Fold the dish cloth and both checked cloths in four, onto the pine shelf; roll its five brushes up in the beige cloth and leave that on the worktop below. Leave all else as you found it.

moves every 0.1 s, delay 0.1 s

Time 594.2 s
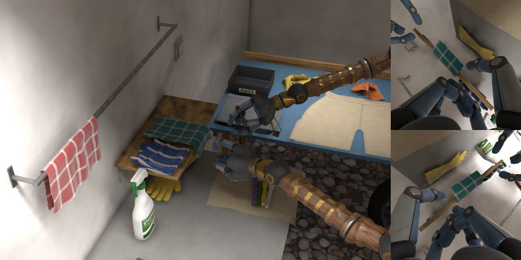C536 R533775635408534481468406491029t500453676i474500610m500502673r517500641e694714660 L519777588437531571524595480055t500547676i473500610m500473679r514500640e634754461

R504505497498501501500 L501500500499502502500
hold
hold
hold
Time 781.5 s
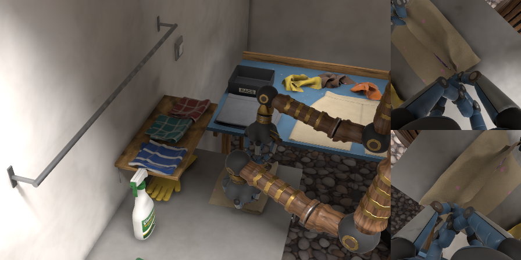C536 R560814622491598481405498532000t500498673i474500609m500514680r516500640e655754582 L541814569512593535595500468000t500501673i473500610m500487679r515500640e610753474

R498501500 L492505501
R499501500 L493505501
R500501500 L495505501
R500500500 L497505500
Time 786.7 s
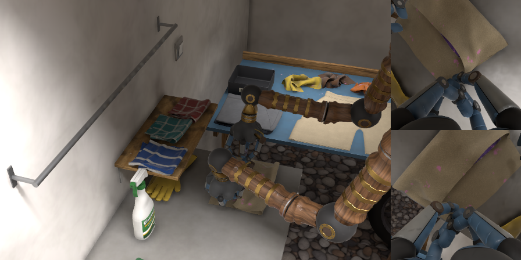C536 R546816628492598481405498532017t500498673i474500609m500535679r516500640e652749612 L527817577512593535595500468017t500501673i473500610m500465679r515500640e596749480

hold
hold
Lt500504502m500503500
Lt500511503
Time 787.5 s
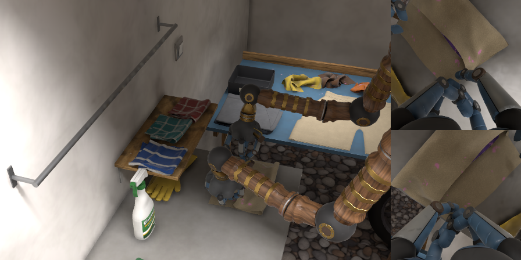C536 R545816629491598481405498532017t500498673i474500609m500535679r516500640e652748613 L527816577512593535595500468024t500511675i473500610m500468679r515500640e595749481

Lt500511502
Lt500511501
hold
Lt500504499
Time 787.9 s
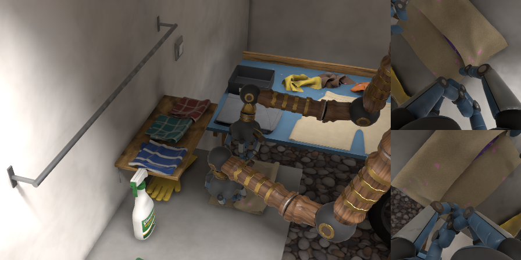C536 R545816629491598481405498532017t500498673i474500609m500535679r516500640e652748613 L527816577512593535595500468037t500524678i473500610m500468679r515500640e595749481

Lt500499498
Lt500497497
Rt500492502m500498500
Rt500489503
Rt500489503m500498500
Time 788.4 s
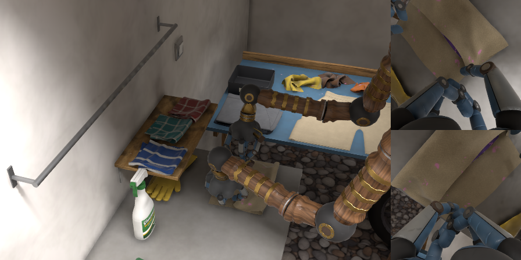C536 R545816629491598481405498532017t500498673i474500609m500535679r516500640e652748613 L527816577512593535595500468040t500528676i473500610m500468679r515500640e595749481

Rt500489503
Rt500489502
Rt500489502
Rt500489501
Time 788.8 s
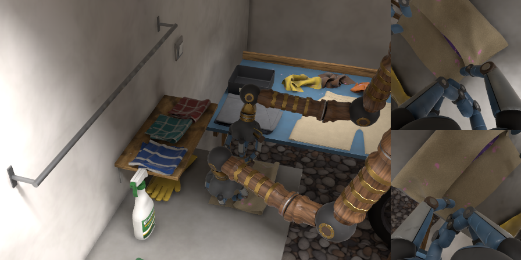C536 R545816629491598481405498532031t500482677i474500609m500533679r516500640e652748613 L527816577512593535595500468040t500527675i473500610m500468679r515500640e595749481

Rt500489501
Rt500494500
Rt500499498
Rt500502497
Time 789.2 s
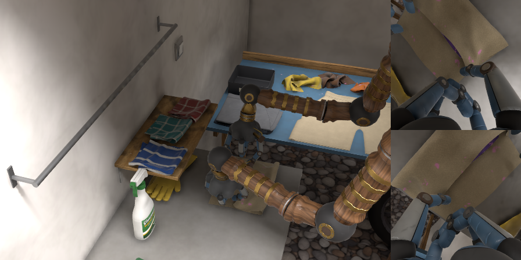C536 R545816629491598481405498532043t500471678i474500609m500533679r516500640e652748613 L527816577512593535595500468040t500527675i473500610m500468679r515500640e595749481

Rt500503497
hold
L500499500
R498499501499500501500 L498499503500500501500
R494500503497500502500 L495500507500500503500
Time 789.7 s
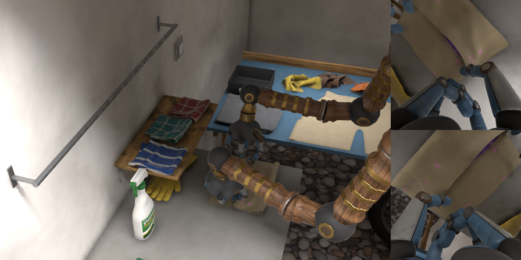C536 R545816629491598481405498532040t500473675i474500609m500533679r516500640e652748613 L527816577512593535595500468040t500527675i473500610m500468679r515500640e595749481

R492502504496500503500 L494501510500500504500
R492504504495500504500 L494502512499500505500
R493505503496500504500 L495504511499500505500
R496506502497500503500 L498507509500500503500
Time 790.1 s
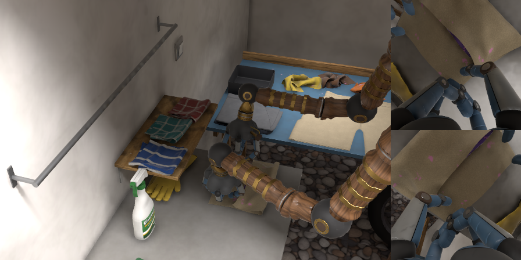C536 R541817631487596475405496532040t500473675i474500609m500533679r516500640e650747616 L524817582507594535594505468040t500527675i473500610m500468679r515500640e593748483

R497508501 L500508507501500502500
R498509500e496496508 L500509504
R500506499 L500505502
R501501499
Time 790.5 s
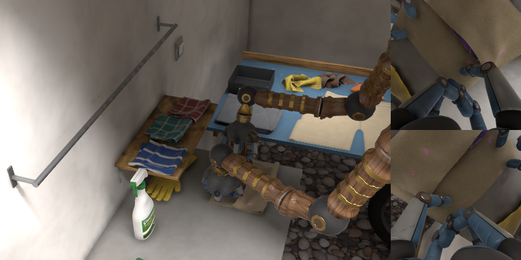C536 R539821632485595473406495532040t500473675i474500609m500533679r516500640e649746619 L523822586504594534594508467040t500527675i473500610m500468679r515500640e592747485

hold
L501499498
hold
hold
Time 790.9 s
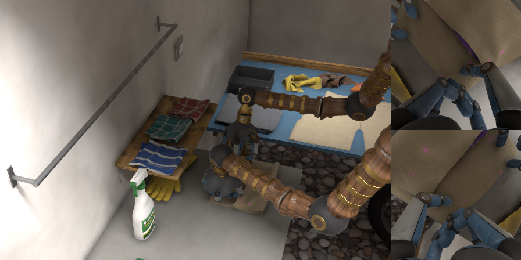C536 R539821632485595473406494533040t500473675i474500609m500533679r516500640e649746619 L523822586504594535594508468040t500527675i473500610m500468679r515500640e592747485

R501500498 L501500499
R501501498 L501502500
R500502498 L501503500
R500502498 L500502500
R500503498 L501503500t500499498
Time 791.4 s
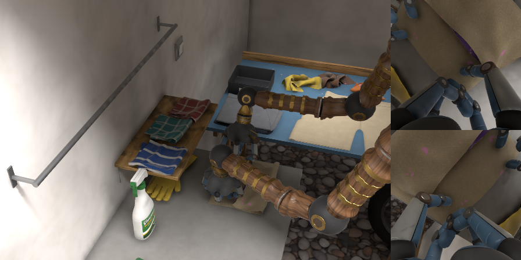C536 R539822632485595473406494533040t500473675i474500609m500533679r516500640e649746619 L523822586504594535594508468039t500526675i473500610m500468679r515500640e591747485

R501503497 Lt500498497m500499500
Rt500501499 Lt500500498m501498500
Rt500503497m500500501 Lm501497501
Rm500500502 L502503499t500501499m501495502
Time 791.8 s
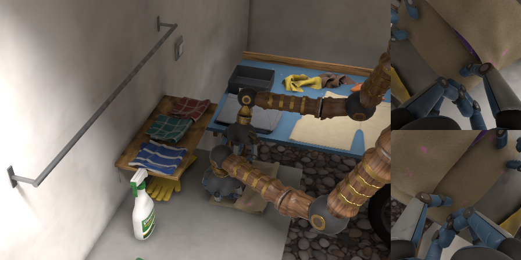C536 R539822631484595473406494533039t500473674i474500609m500532678r516500640e649746618 L523823586504594535594508468037t500525672i473500610m500469678r515500640e591747485

Rt500503497 Lm500494503
Rt500500498m499501502 Lm500495503
R501503497t500498499m499502502 L502503500t500499498
Rt500498499m499503502 Lm499495503
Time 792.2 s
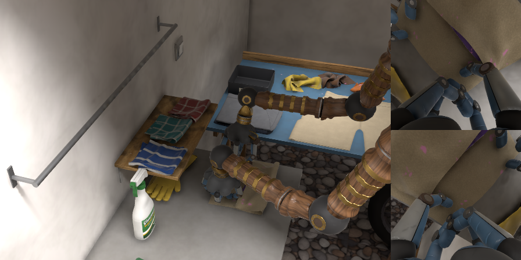C536 R539822632484595473406493533035t500476671i474500609m500531679r516500640e649746618 L523823586503594535594509468038t500526671i473500610m500469678r515500640e591747485

Rt500500499m499504502 Lt500498498m499495503
Rt500501498m499506501 Lt500498498
Rt500502498m499507502 Lt500498498
Rt500502498m499508502 Lt500498498m500493503
Rt500502498m499509503 Lt500498498
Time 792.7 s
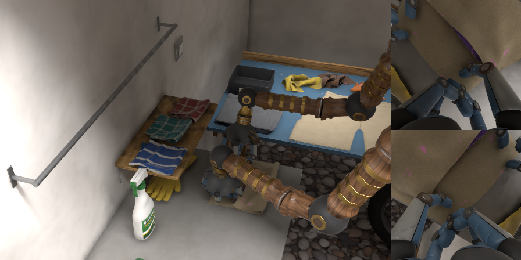C536 R539822631484595473406493533036t500477668i474500609m500532678r516500640e649746618 L523823587503594535594509468034t500523668i473500610m500470678r515500640e591747485

Rt500502498 Lt500498498m500492504
R501503498500499500500t500502498 L502504499t500498498
R502504498500499502500t500502497m500507503 L502505499500500501500m501491504
R502504498500500503500m500505503 L503505499501500503500
R502504497501500504500m500504503 L503505499502500503500m500490504
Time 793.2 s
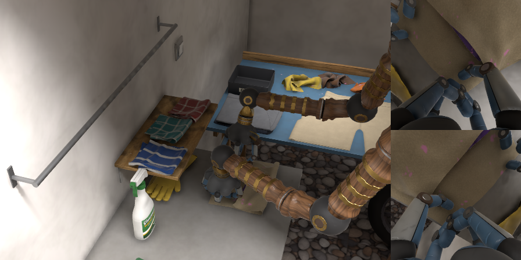C536 R539823631481595473406491532034t500479665i474500609m500533678r516500640e650746617 L523823586501593536594511468031t500520665i473500610m500470678r515500640e592747485

R501504497501500503500m499502503 L502504499501500502500m500489504
R501503498500500501500m499501502
Rt500500501 Lt500501501m499490504
R500503498500500499500m499501502 Lm498492503
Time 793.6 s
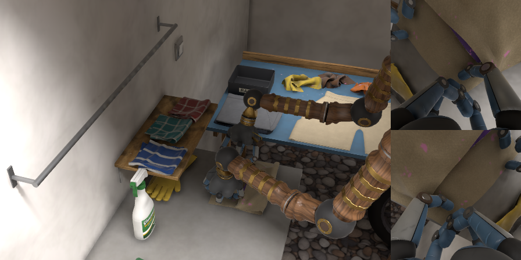C536 R539823631477594475406486532032t500480664i474500609m500532679r516500640e652748613 L523823586498593537594515469033t500520665i473500610m501467678r515500640e595748483

Rt500499501m499502502 Lm497494503
Rt500499501m499504502 Lt500501501m496495503
Rt500499501m499506502 Lt500501502m495496503
Rt500499502m499508503 Lm494497503
Rm498509503 L501504499t500501502
Rt500499502m498510503 Lt500501502m494496502
Rt500499502m498510503 Lt500501502
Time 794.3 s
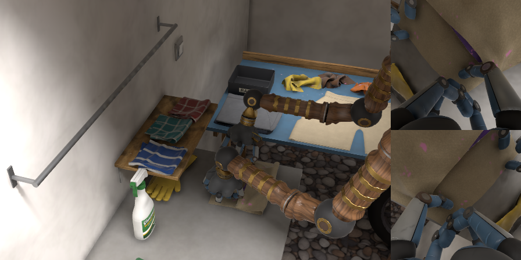C536 R539823631477594475406485532034t500478667i474500609m500532679r516500640e653748612 L523823587497593537594515469034t500522668i473500610m500469679r515500640e595748483

Rt500499502m498511504 Lt500501502m494494502
Rt500499502m498509504 Lm495493503
Rt500499502m498508503 Lt500500498m495492503
Rt500506505m499501502 Lt500501499m496491504
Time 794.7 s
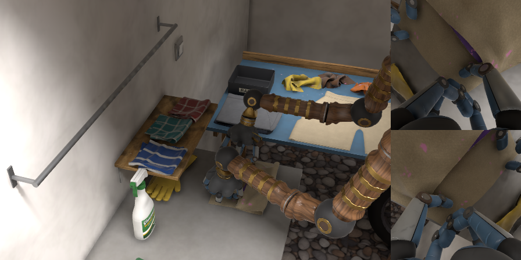C536 R539823631477594475406486532036t500477670i474500609m500532678r516500640e652748612 L523823587497593537594515468035t500523671i473500610m500469678r515500640e595748483

Rt500507504m500494501 Lt500501499
Rt500511501 Lt500500498
R501503498t500514496 Lm497491503
Rt500515495 Lt500498498m497490504
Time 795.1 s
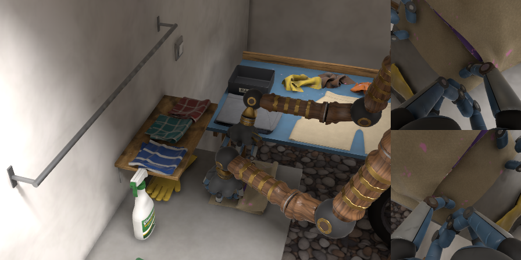C536 R539823632477594475406485532026t500484673i474500609m500530679r516500640e652748613 L523823587497593537594515469036t500524669i473500610m500468679r515500640e595748483

Rt500511496 Lt500498498
Lt500498498m497490504
Rt500502500 Lt500498498
Rt500500501 Lt500499498
Lm496491504
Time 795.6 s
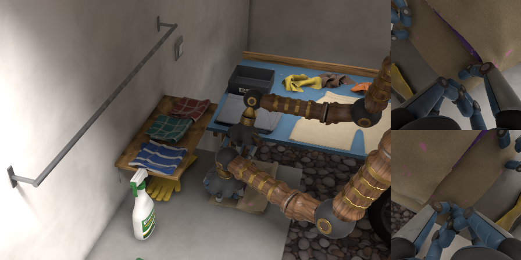C536 R539823632476594475407485532010t500499669i474500609m501529679r516500640e653748612 L523823587497593537594515469033t500520664i473500610m500468678r515500640e595748483

hold
Rt500499501
Lm496492503
Lt500493505m498502502
Rt500500501 Lm499506500
Lt500493505
Rt500499501 Lt500493504m499504500
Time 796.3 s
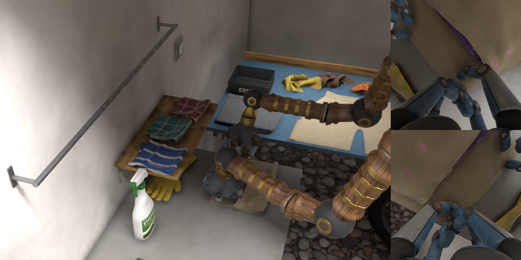C536 R539823632476594475407485532011t500498671i474500609m501529679r516500640e653748612 L523823587497593537594515469025t500515669i473500610m501470679r515500640e595748483

Rt500499502 Lt500493503
Lt500492501
Rt500499502 Lt500492500
Rt500498502 Lt500496501
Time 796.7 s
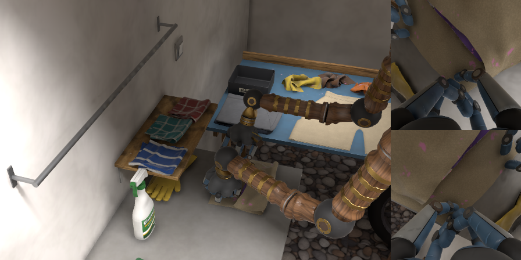C536 R538823632476594475407485532012t500497673i474500609m501528679r516500640e653748612 L523823587497593537594516469015t500506672i473500610m501471679r515500640e595748483

Lt500499502
Lt500502503
Rt500499501
hold
Lt500501500m498503500
Rt500501498 Lt500499499m499504500
Rt500500498 Lt500499498
Lt500499499m499504500
Rt500500501 Lt500501501
Rt500499502 Lt500502502
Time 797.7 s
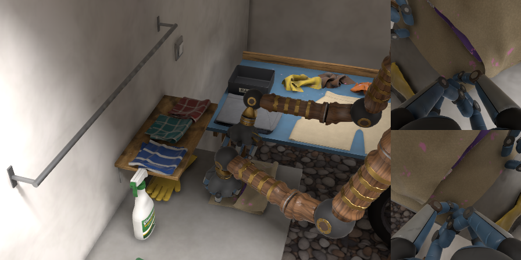C536 R539823632476594475407485532013t500496673i474500609m501528679r516500640e653748612 L522823587497593537594516469012t500503673i473500610m501472679r515500640e595748483

Rt500489503m498498500 Lt500502502
Rt500489503m498500499
Rt500489503m497501499
Rt500489502m497502498 Lt500498499
Rm497502499 Lt500497497
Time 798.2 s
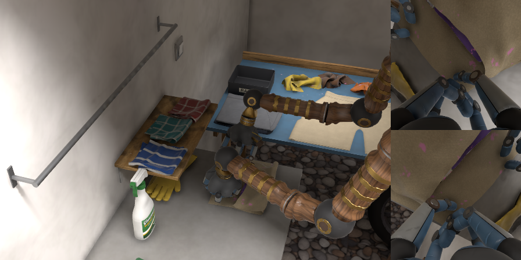C536 R539823631476594475407485532019t500490674i474500609m500529679r516500640e653748612 L522823587497593537594516469013t500505674i473500610m501472680r515500640e595748483

Rt500490502m497502500
Rt500490501 Lt500500499
Rt500490501m499500502 Lt500502502
Lt500503503
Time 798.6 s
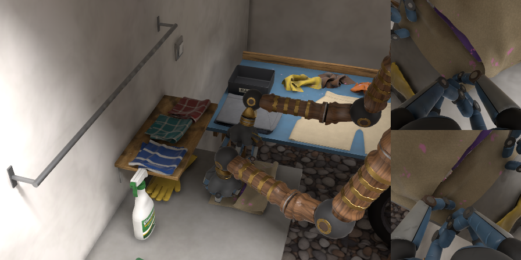C536 R539823631477594475406486532027t500484672i474500609m499530677r516500640e652748612 L522823587497593537594516469010t500502672i473500610m501472680r515500640e595748483

Rt500490501m501499502 Lt500502503
Rt500490501 Lt500502502
Lt500501501
Rt500497499m500499501 Lt500500499
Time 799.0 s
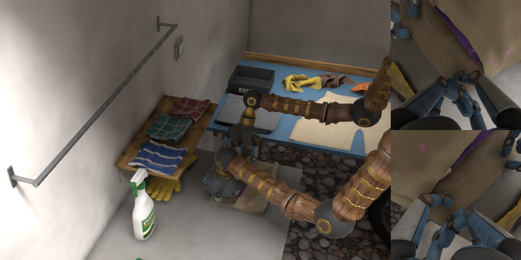C536 R539823631477594475406486532036t500474672i474500609m500530679r516500640e652748612 L523823587497593537594516469012t500504674i473500610m501472680r515500640e595748483

Rt500500498m499499501 Lt500501499
Rt500501498m499500501 Lt500510502m499504500
Rt500502498m498500501 Lt500511503m499503500
Rt500502498m497501501 Lt500511503m498502500
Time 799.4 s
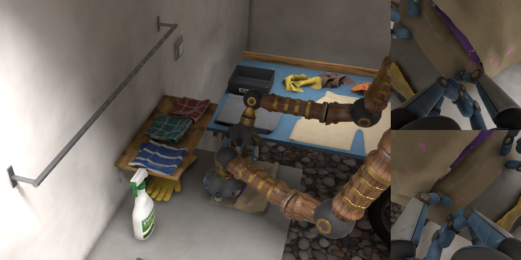C536 R539823632477594475406485532037t500472670i474500609m501529679r516500640e653748612 L522823587497593537594516469015t500508674i473500610m501473680r515500640e595748483

Rt500502498m496502501 Lt500511502m498500500
Rt500502498 Lt500511502m498499499
Rt500502498m496503501 Lt500511502m498498499
Rt500502497m496503500 Lt500510501m497497499
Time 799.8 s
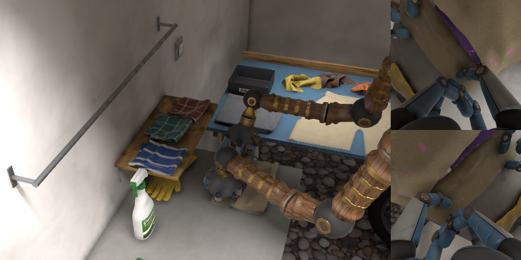C536 R539823631477594475406485532035t500474667i474500609m500530679r516500640e653748612 L523823587497593537594515469023t500515673i473500610m501472679r515500640e595748483

Rt500502498 Lt500510501m497497500
Rt500502498m496503501 Lt500510501m497498501
Rm496502502
Rt500501499m497500502 Lt500512505m500501502
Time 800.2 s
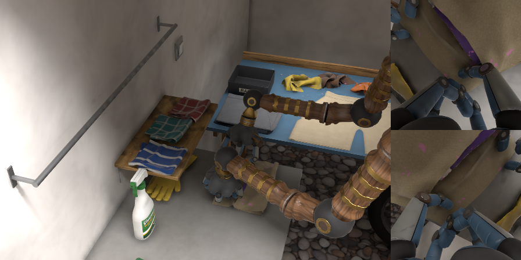C536 R539823631477594475406485532034t500477665i474500609m500530678r516500640e653749612 L523823587498593537594515469032t500522671i473500610m501471678r515500640e594748484

Rm497498501 Lt500509501m500505501
Rm497496501 Lt500506500m500506500
Rm498496501 Lt500504499m500506500
Rt500500501 Lt500499498m499505500
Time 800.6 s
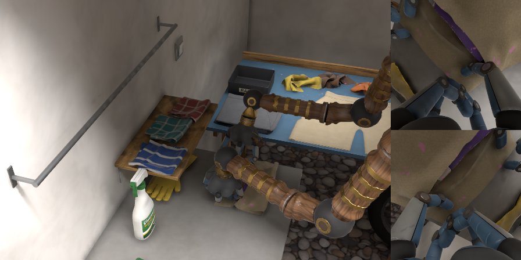C536 R539823631477594475406485532032t500478664i474500609m500529679r516500640e653748612 L523823587498593537594515469037t500529671i473500610m502472679r515500640e594748484

Rt500499501m498498501 Lt500498498m498503501
R502503498t500499501m498500500 L504504498t500497498m496500501
R502502498499500498500t500499501m498502499 L504504498499501498500t500497497m494497500
R502502498499500497500m499503499 L503503498499501497500t500498498m493495500
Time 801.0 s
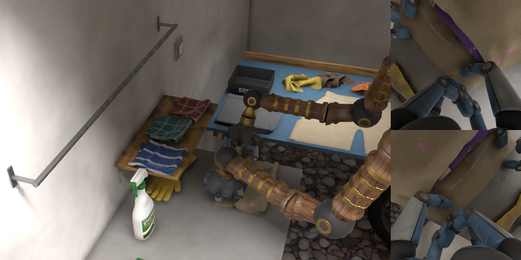C536 R539823631477594475406485532032t500477665i474500609m500529680r516500640e653748612 L523823586497593537594515469034t500527669i473500610m503474680r515500640e595748483

Rt500500502m499504499 Lm492494500
R501501499499500497500t500499502 L502503498499500497500m492494500
Rt500499502m498502500 L502502498m492494500
R501500499500500497500t500499502m498500502 L501502497499500497500m492496501
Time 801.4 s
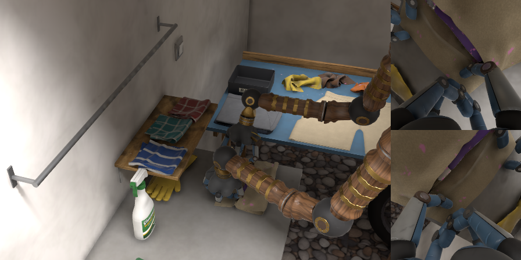C536 R539823631479594474406489532035t500476667i474500609m500531678r516500640e652748614 L523823587500593537594512468035t500525667i473500610m500470678r515500640e594748484

R501500499500500497500t500499502m498497501 L500502497498500497500m494499502
R501501499499500497500t500499502m497494500 L500502498498500497500m496506500
R501502498t500498502m497494500 L501503498499500497500m497506500
R501502498499500497500t500499501m497494500 L502503498499500497500t500500501m499506500
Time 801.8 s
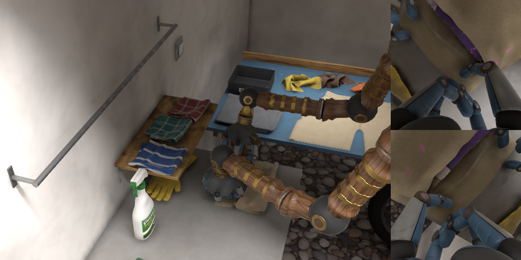C536 R539822631482595473406492532035t500475670i474500609m500530678r516500640e650747617 L523822587503593536594509468035t500525667i473500610m499471678r515500640e592747485

R502501498499500496500t500500498m497495501 L503503498498500497500m500506500
R502502498499500496500t500499499m497497501 L503503498498500496500t500501501m501505500
R502502498499500496500t500499499m497500501 L504504498499500496500t500501501m501503501
R503502498499500496500t500500498m497503500 L503503499499500496500t500501501m500498502
